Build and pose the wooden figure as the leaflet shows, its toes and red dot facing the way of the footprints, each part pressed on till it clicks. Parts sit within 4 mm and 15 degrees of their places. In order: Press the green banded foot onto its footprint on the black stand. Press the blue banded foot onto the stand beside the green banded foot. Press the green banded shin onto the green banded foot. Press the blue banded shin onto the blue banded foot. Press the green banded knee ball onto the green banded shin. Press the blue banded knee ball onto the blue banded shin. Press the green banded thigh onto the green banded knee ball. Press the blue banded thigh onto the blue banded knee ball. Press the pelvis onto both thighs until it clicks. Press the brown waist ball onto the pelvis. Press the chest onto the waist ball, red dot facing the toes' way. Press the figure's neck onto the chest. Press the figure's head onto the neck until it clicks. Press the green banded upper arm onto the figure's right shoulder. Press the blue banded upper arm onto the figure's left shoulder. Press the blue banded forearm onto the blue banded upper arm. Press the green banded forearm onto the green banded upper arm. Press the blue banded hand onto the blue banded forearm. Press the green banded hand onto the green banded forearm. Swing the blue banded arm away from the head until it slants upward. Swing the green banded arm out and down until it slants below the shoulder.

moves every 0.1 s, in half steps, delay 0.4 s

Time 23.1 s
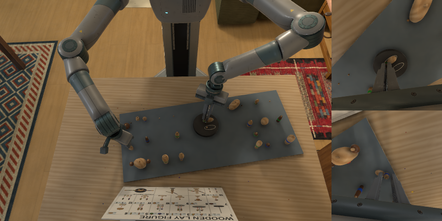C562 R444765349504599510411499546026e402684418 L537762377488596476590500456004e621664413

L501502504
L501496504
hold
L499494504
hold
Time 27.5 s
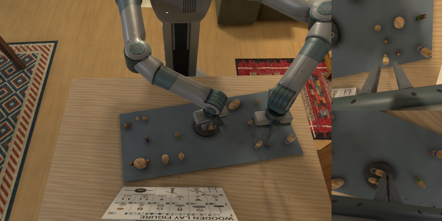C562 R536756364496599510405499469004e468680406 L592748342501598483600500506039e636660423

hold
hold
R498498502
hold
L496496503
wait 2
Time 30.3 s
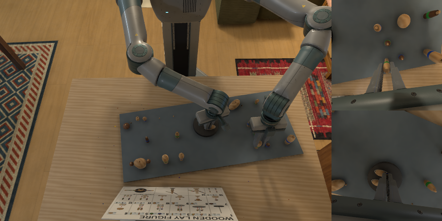C562 R538762366497599510405500468004e470684407 L591759342501599483600500506021e635666421

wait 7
R498498502500500500521
hold
hold
hold
R498496502
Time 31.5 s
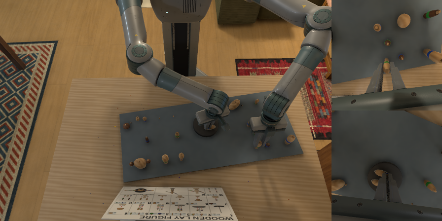C562 R538762366497599510405500468004e469684407 L591759342501598483600500506021e635665421

R498486502
R494474499 L497500504
R487468488 L497490504
R477464473500500500513 L497482504
R462462451498500500500 L493472507
R448454435494500497500 L488468515
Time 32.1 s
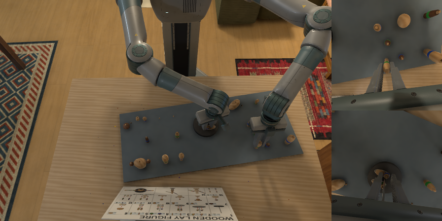C562 R538761366497599510405500468025e469684407 L591759342501598483600500506021e635665421

R435450423488500496500 L476468529
R426448418483500494500 L462468545500498500500
R420452417479500493500 L443472567
R416456416477500493500 L429474581500496500500
R418468419475500493500 L418478590
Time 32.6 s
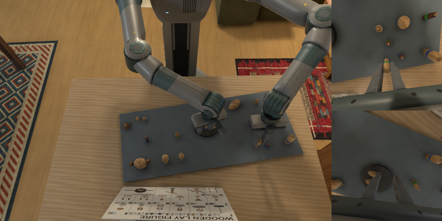C562 R532753357497600508405500468038e468680406 L590755343501598483600500506021e636664422

R421482423475502493500 L411482591502496500500e483476492
R436496435479502493500 L406484589e472476484
R452508451483500494500 L402486586502498500500e461478477
R470516470 L401490582502498500500e453484472
R482518486 L397490575502496500500e440486464
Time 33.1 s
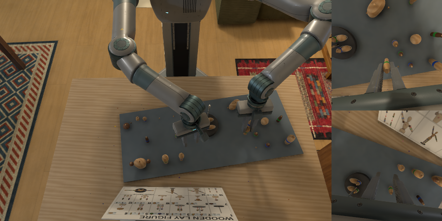C562 R515745339502600493405500468038e455674405 L577750357501598482600500508021e637659424

L395490565e432486461
R496506501 L393488551502496500500
L401490529500496500500
L414490509500496500500
L436496494
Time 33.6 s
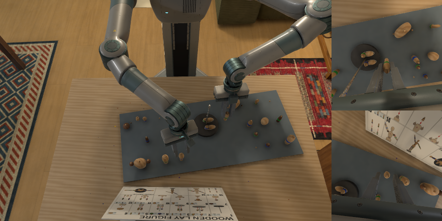C562 R507747330505599484405500468038e447675405 L556748374502598483599500510021e630654420

L458498484
L477506487500500502500
L489510492
hold
hold
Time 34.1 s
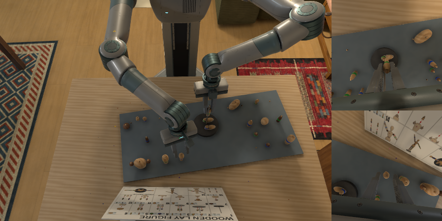C562 R507748330505599484405500468038e447676405 L538746378503599483599499513021e615652412

L500500502
hold
hold
hold
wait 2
R497498504
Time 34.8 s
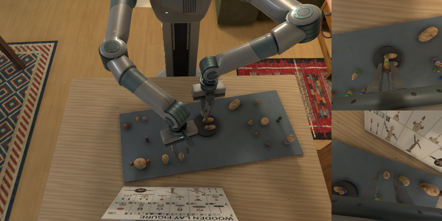C562 R507748330505599484405500468038e447676405 L536748376502599483599500512021e612653411

L500500502
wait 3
R499516504 L500500502498500500500
R499532504 L499502504496500501500
R499546504 L499506504
R498546502 L500510502
R498542502 L498512502
R498534502 L498514502
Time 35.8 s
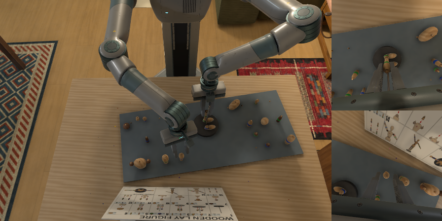C562 R507748330505599484405500468038e446676405 L536748376502599483599500512021e612654411

R500520502 L498514502
R499512504498500500461 L500514502
L500516502
L500520502
hold
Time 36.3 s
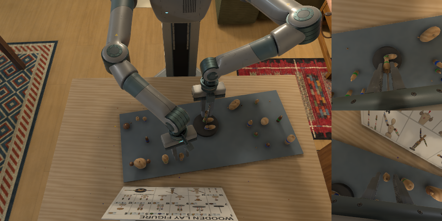C562 R507758330505599484405500468038e447682406 L537751376501598482599501512021e613655410

L500516502
L500506502
L500498502e496494499
L499494504e496496499
Le496496499
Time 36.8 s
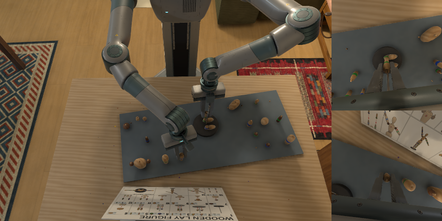C562 R507759331505598483405500468020e447683406 L537752376501598481599501512021e612656410

hold
hold
hold
L498494502500500500518
hold
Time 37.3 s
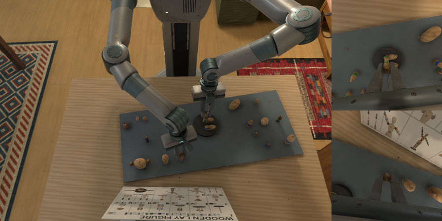C562 R507759330505598484405500468020e447682406 L537752376501598481599501512021e612655410

hold
hold
L500494502
L500484502
L499474504
L501466504
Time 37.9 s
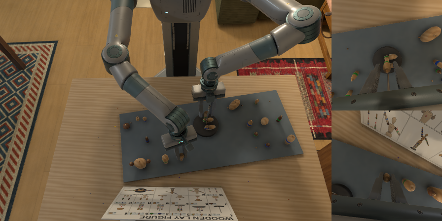C562 R507759330505598483405500468020e447682406 L536751376501598481599501512039e612655410

L505462509502498500500
L511458511
L524462517504496499487
L538468521506494499500
L558480518508492501500
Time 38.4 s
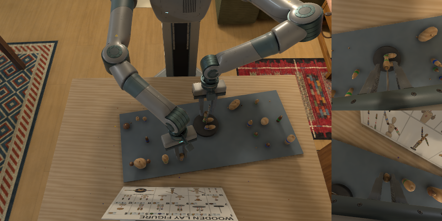C562 R507759330506598483405500468020e447682406 L537747376501598481599501512039e613653411

L575488510508492501500e562500532
R498496502 L595500496508492501500e570508537
R498486502 L607506484510490501500e571514540
R499476504500502500500 L613514470510490501500
R505466509 L612518462510490501500
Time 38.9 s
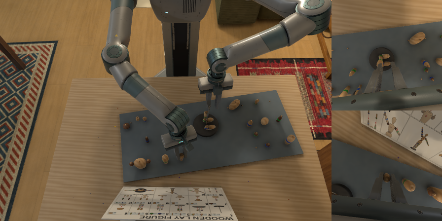C562 R507759330506598483405500468020e447683406 L544740379501599485599501516026e619649415

R518462520500506500500 L609522456508492499500
R538460535500512500500 L605528449508492499500
R562462550500518500500 L600534444506492501500
R584466565502520500500 L596542444508490501500e514534504
R597472575502520500500 L586548447508490501500
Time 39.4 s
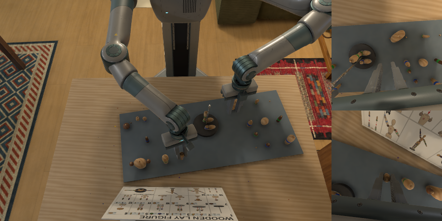C562 R507756331505598483405500469020e447681406 L567743374501600492597501523026e635652423

R602476584502520500500 L570550455506492501500
R593482591500516500500 L549550466504494501500
R580484597 L527544479
R558486594 L511530491
R537490584 L502516498
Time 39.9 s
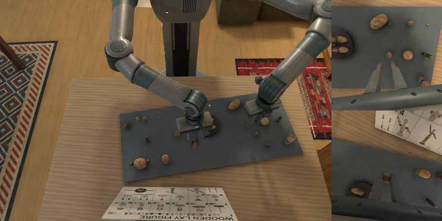C562 R523749342503598483402500482020e452676405 L588751362500600499596501529026e641659427

R517496567
R505500553
R499506538
R497512524
R496512514
